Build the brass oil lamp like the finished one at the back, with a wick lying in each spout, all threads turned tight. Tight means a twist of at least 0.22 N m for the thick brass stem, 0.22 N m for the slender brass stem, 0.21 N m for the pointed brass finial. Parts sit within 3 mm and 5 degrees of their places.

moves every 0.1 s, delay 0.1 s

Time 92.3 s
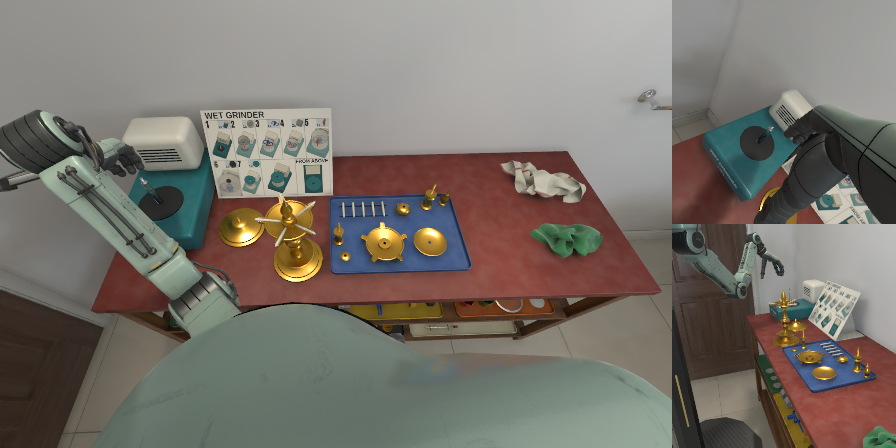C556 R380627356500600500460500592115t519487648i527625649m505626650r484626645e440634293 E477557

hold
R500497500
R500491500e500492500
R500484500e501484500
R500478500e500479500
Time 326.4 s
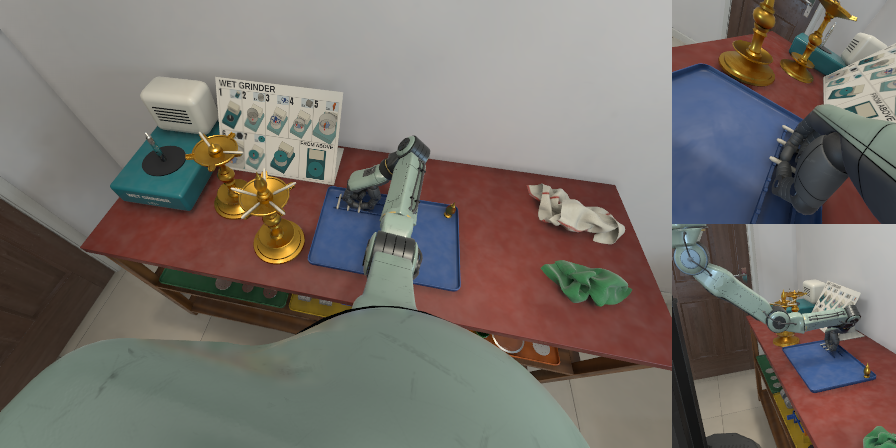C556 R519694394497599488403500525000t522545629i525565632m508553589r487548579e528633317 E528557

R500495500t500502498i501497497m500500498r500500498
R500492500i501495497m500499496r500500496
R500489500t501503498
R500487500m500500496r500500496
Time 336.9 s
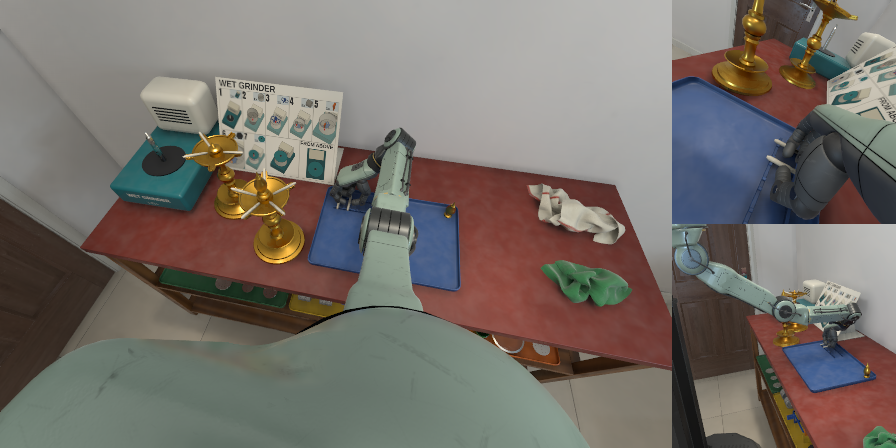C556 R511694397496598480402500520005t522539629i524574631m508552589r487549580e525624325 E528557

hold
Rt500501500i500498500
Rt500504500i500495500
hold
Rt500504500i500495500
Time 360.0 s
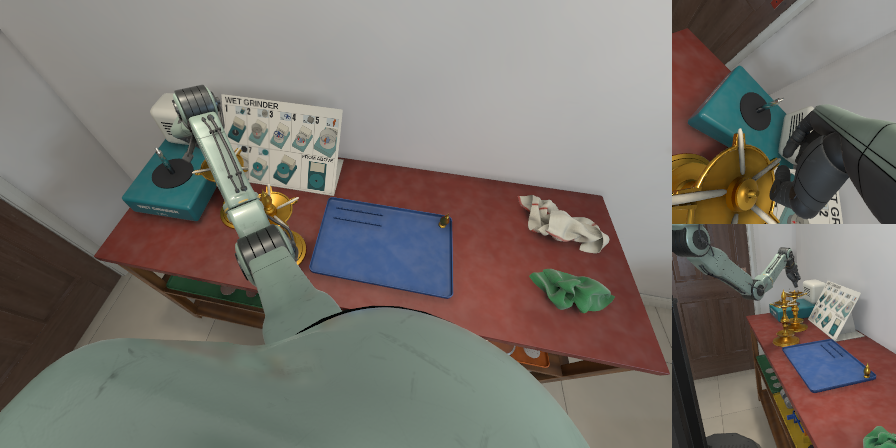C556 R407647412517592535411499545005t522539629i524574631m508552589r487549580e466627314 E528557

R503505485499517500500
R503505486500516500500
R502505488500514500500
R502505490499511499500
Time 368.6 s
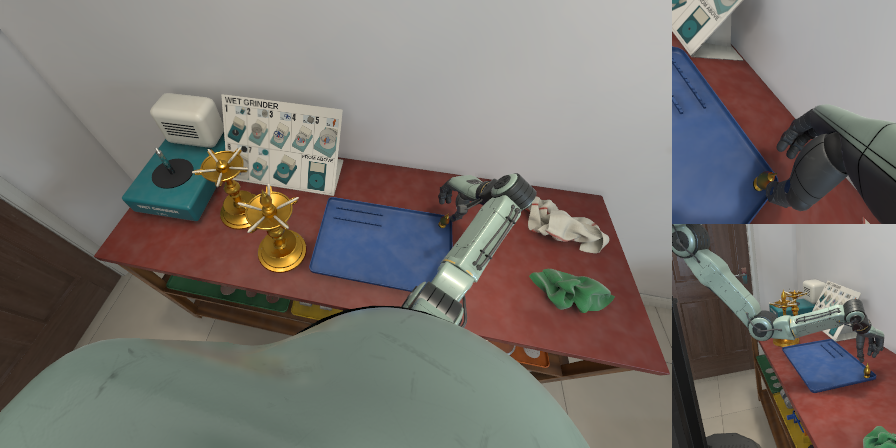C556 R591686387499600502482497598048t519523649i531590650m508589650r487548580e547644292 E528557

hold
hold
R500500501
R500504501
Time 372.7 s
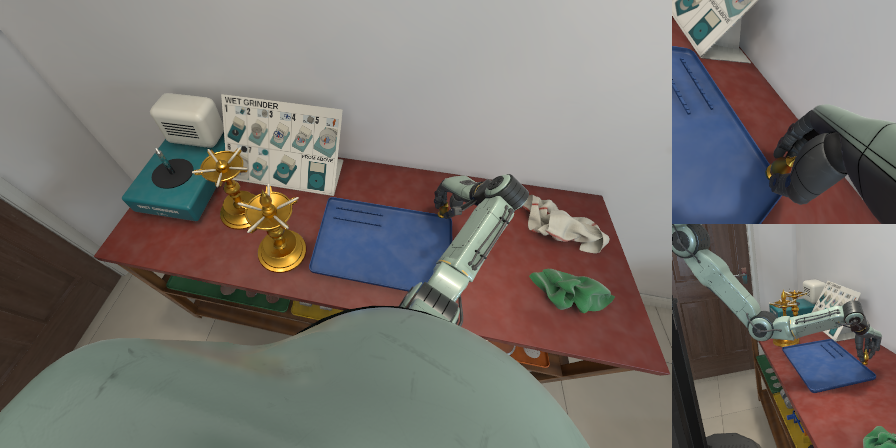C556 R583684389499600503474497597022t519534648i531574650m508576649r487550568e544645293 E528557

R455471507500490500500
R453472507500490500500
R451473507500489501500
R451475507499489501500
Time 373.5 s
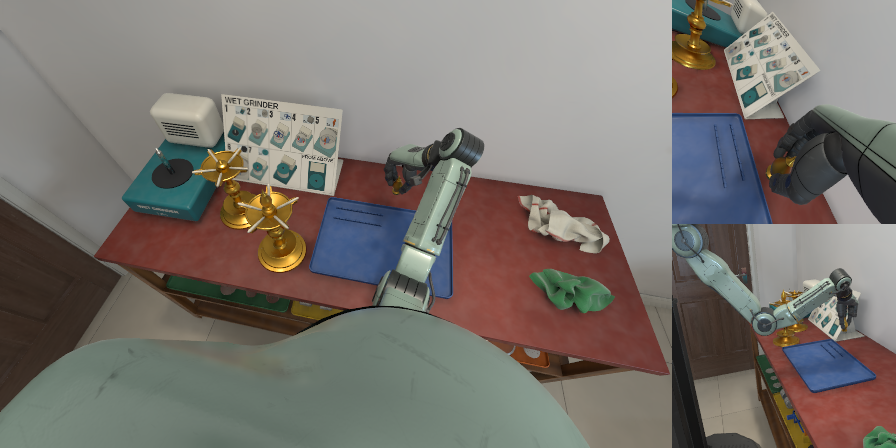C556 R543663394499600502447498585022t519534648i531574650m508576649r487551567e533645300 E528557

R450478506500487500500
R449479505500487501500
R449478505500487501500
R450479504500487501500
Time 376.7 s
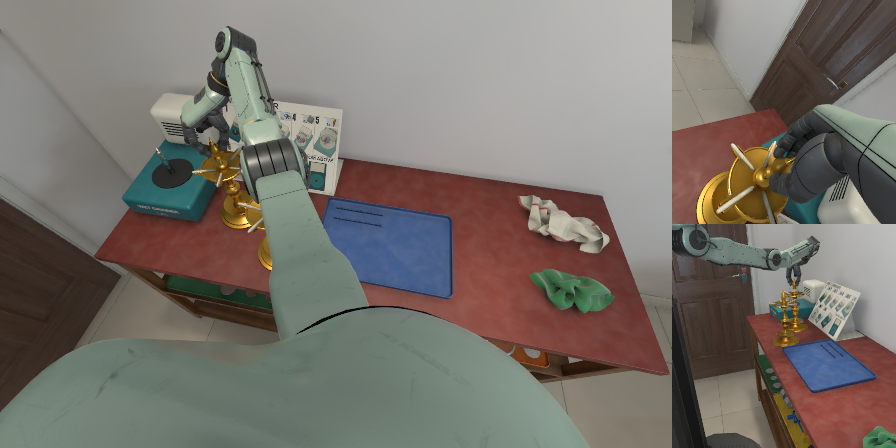C556 R417638403498600499404497471022t520534649i531574650m508576649r487551567e474592337 E528557

R500506499
R500505500
hold
R500503500
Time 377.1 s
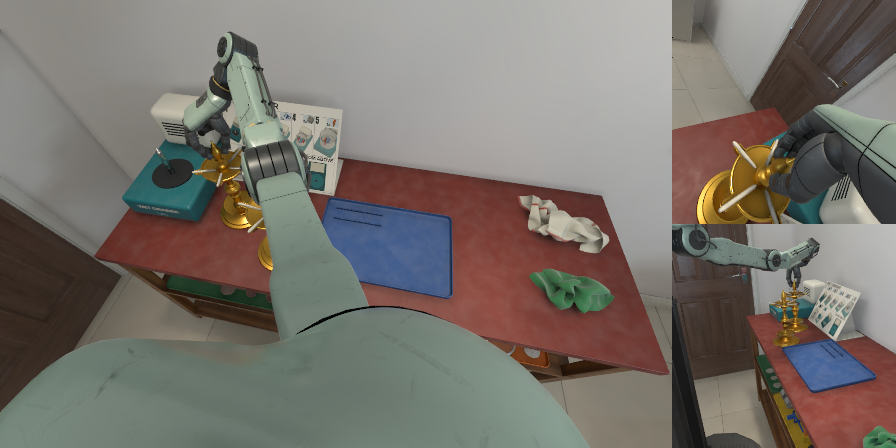C556 R416640403497600499404497471022t520534649i531574650m508576649r487551567e474593337 E528557

hold
hold
R500499499
R500495499
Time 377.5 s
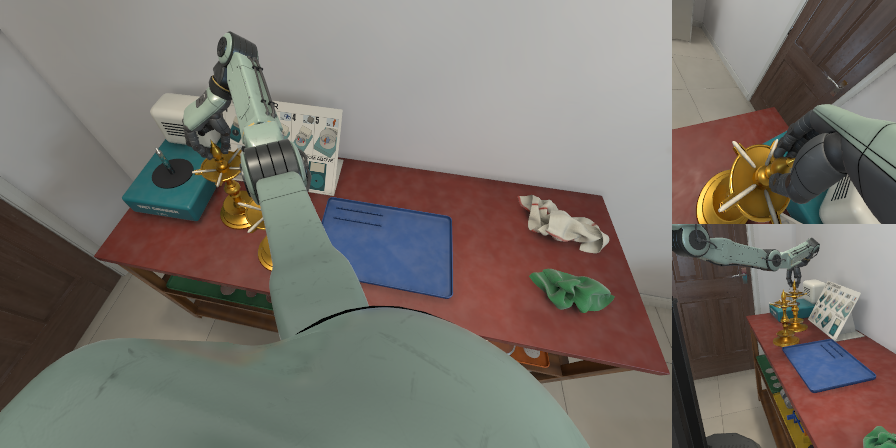C556 R416640403497600499404497471022t520534649i531574650m508576649r487551567e474592337 E528557

hold
hold
R500500499
R500502499
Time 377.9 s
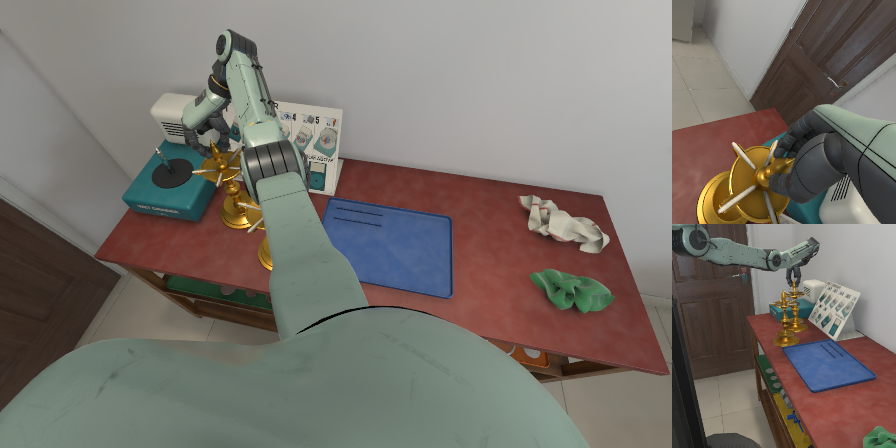C556 R416639403498600499404497471022t520534649i531574650m508576649r487551567e474593337 E528557

R500504499
R500505500
Rm499497500
hold
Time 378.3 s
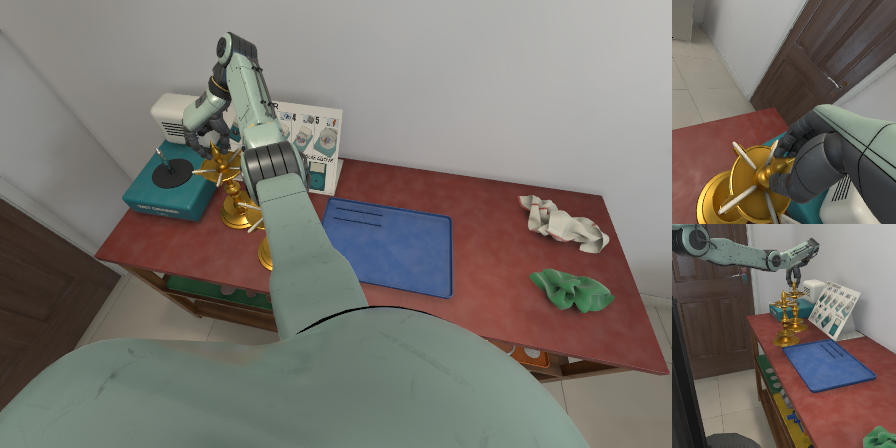C556 R416640403497600499404497471022t520534649i531574650m508576649r487551567e474593337 E528557

hold
R501500500
R501496500
R501496500
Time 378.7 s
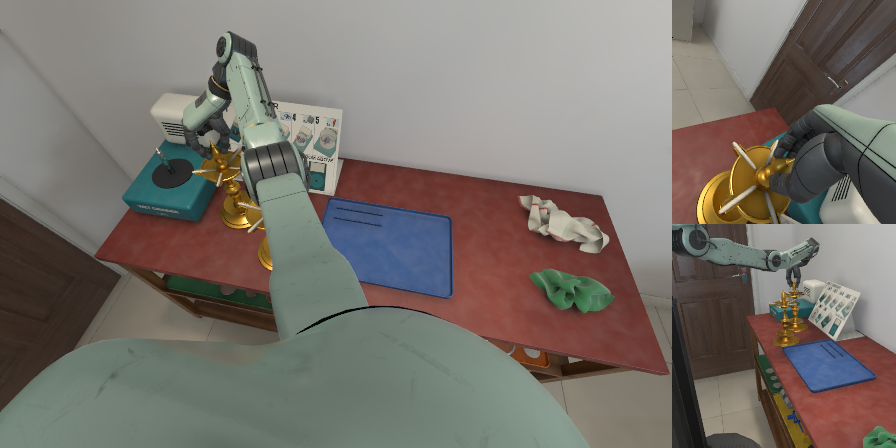C556 R416640403498600499404497471022t520534649i531574650m507576650r487551567e474593337 E528557

hold
R500500500
R500502500
R500503500
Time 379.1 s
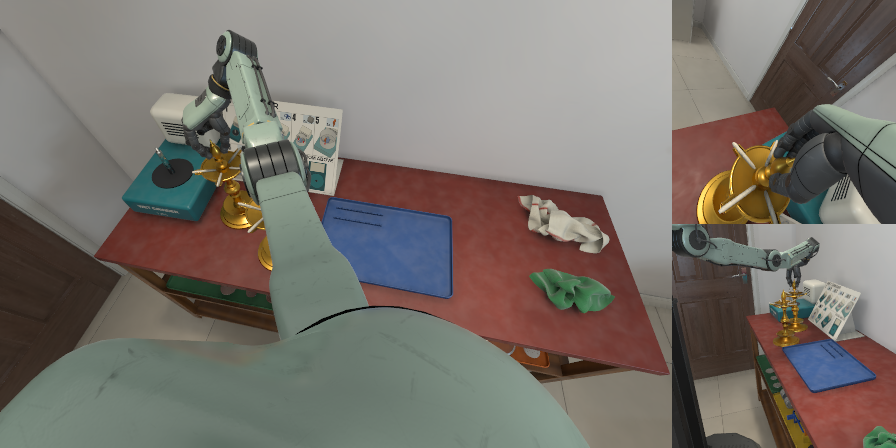C556 R416639403498600499404497471022t520534649i531574650m507576650r487551567e474593337 E528557

R500505500
hold
hold
hold
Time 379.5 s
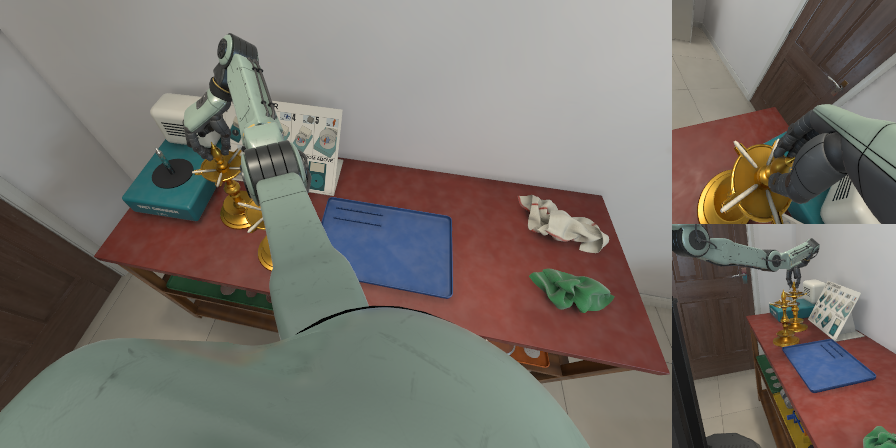C556 R416641403498600499404497471022t520534649i531574650m507575650r487551567e474593337 E528557

R500501501500507500500t501513496i498491497
R500501500500514500500t501515496i498490497m500496498
R501501500500518500500
R500501501500522500500
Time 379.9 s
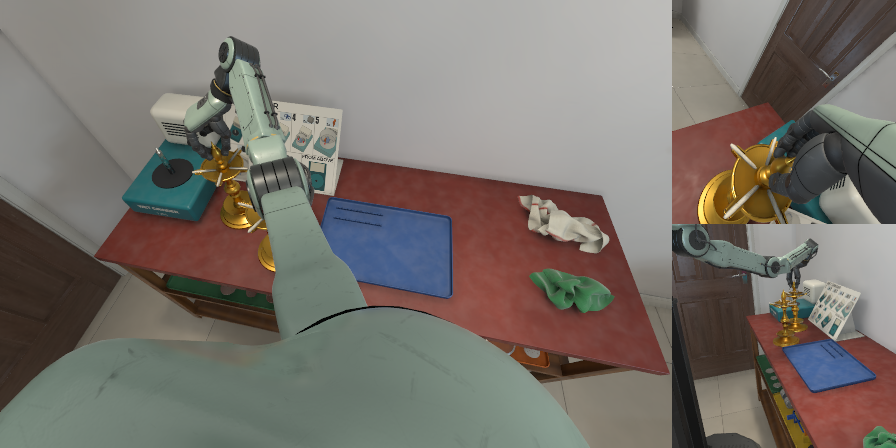C556 R417641403497600499401497488021t520534649i531574650m507575649r487551567e475604333 E528557

R500501501500525500500
R500501501500529500500
R500501501500533500500
R500501501501536500500
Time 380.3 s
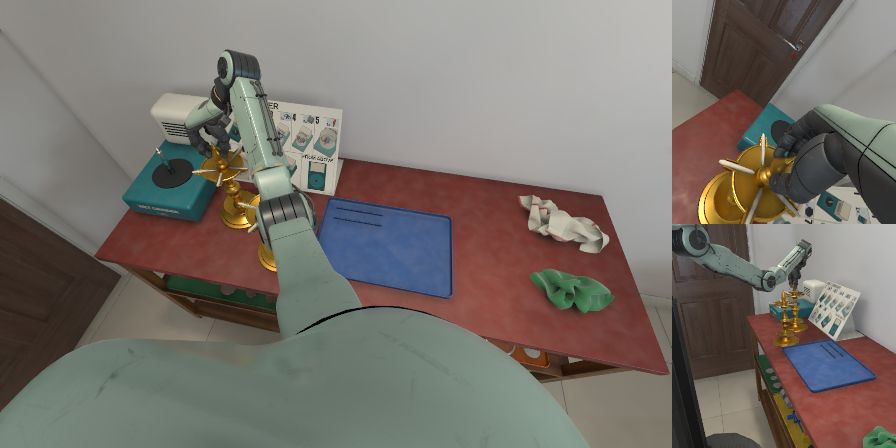C556 R417641403497600500403497525021t520534649i531574650m507575649r487551567e476616328 E528557

R501501501501537499500
R501501501500537499500
R501501501500537500500
R501501501500537500500
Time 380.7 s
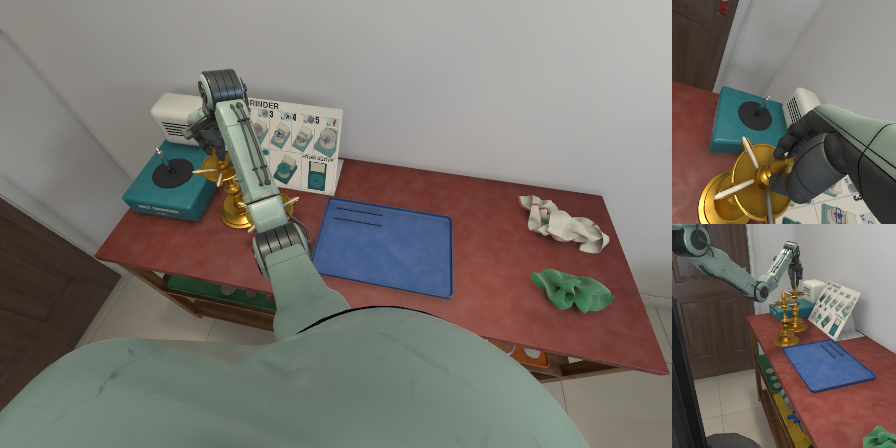C556 R417641403498600501432498573021t520534649i531574650m507575649r487551567e474627318 E528557

R501501501500537499500
R501501501500537499500
R501501501501536499500
R501501501500536499500
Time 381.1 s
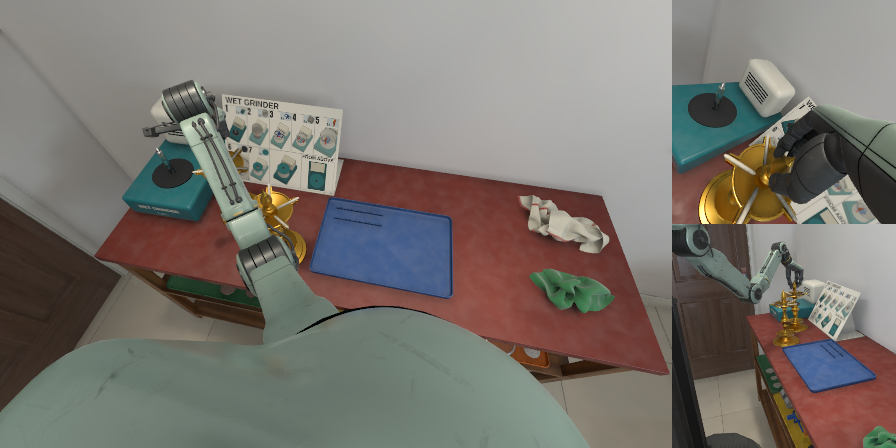C556 R417641403499600502482498598021t520534649i531574650m507575649r487551567e467630312 E528557

R502501501500537499500t500515496m501497499
R502501501500537499500
R502501501500537499500
R502500501500535499500
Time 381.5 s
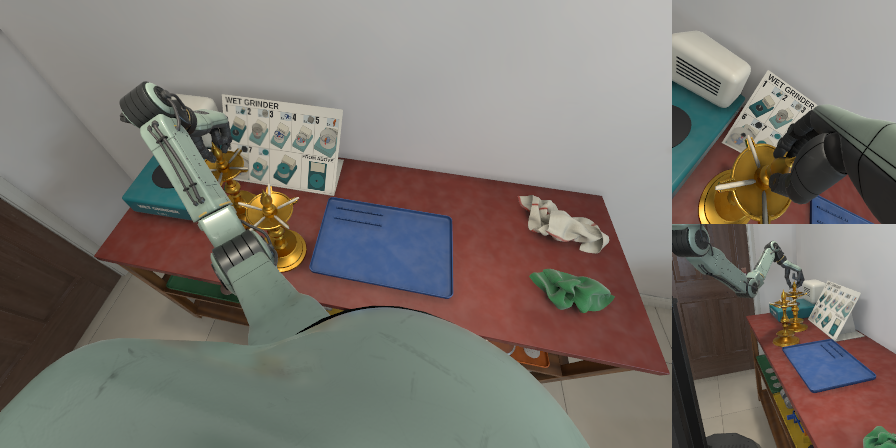C556 R417641403500600502537498593022t520534649i531574650m508575649r487551567e458624311 E528557

R502500501500533499500
R502500500500530499500
R503500500500525500500
R503500500500521500500
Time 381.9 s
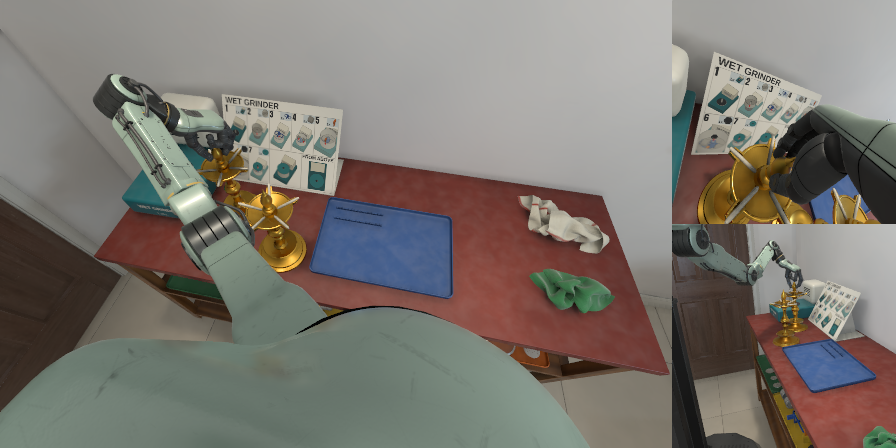C556 R417641403502600502576497565022t519534649i531574650m508575649r487551567e449611315 E528557

R502500500499520500500
R502500500499515500500
hold
hold
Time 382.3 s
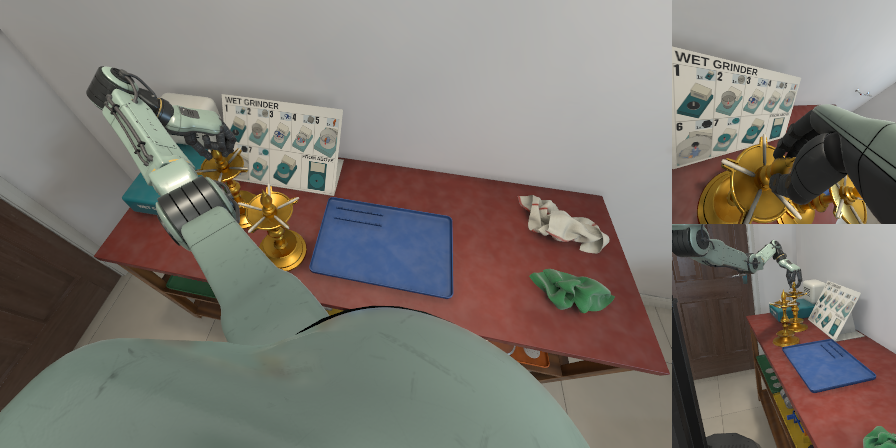C556 R417641403502600502590497544022t519533649i531573650m508575649r487551567e445597319 E528557

hold
R503501500t501508498i499495498m500498499
R502501500499496500500t499500500i500499500m500499500
R502501500499491500500t500499500i500501500m500501500
R502501500500486500500
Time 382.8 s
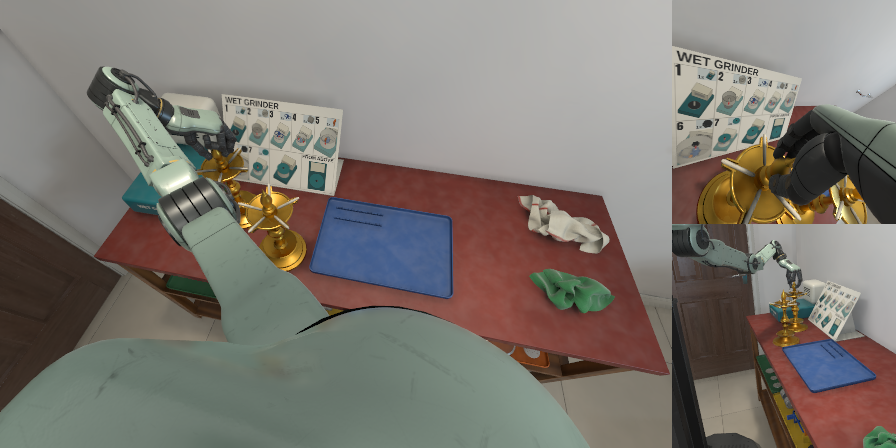C556 R417641403502600501588497547024t519532649i531574650m508575649r487551567e445597319 E528557

R502501500500481500500i500502500m500502500
R501501499499477500500t499501499i500502500m500502500
R501501500499474500500t499497499i500506500m500506500r500500501
R501501500500469500500i500507500r500498506
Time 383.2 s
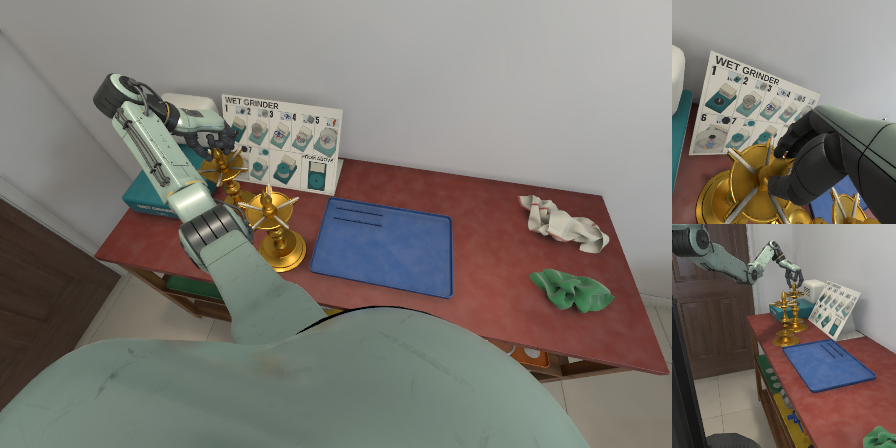C556 R417641403502600502571497571027t520530649i531576650m508577649r487551567e449610315 E528557

R501500500500465501500
R500500500500464501500t500500501r500499506
R499500500500463500500t500502500r500499507
R500500500500463500500r500499506
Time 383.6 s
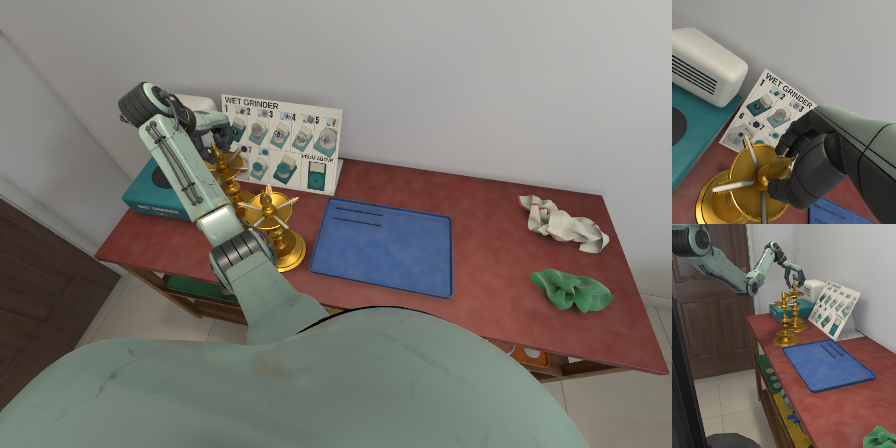C556 R417641403501600502526497597036t519527649i531582650m508582649r487549574e457624311 E528557

R500500500500463501500t500502500r500499505
R500500500500464501500
R500500500499464501500
R500499500499463501500
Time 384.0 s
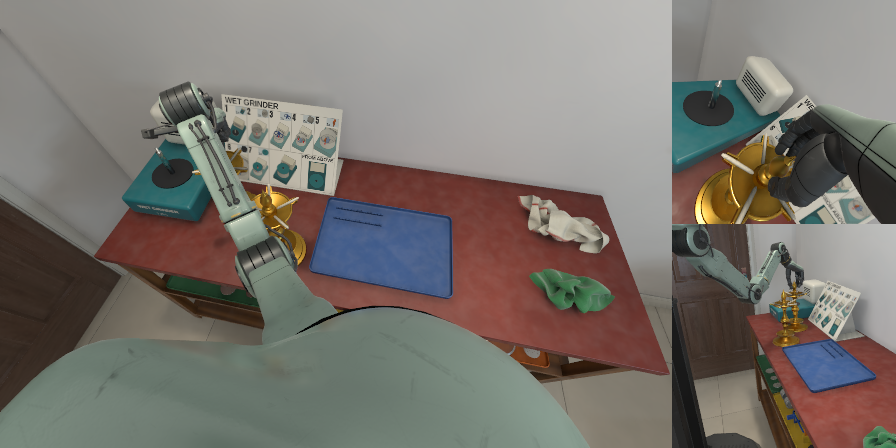C556 R417641403500600503470497595034t519529649i531582650m508582649r487548580e466630311 E528557

R500499500500463501500
R500499500500463501500
R500500500499463501500
R500500500499464501500
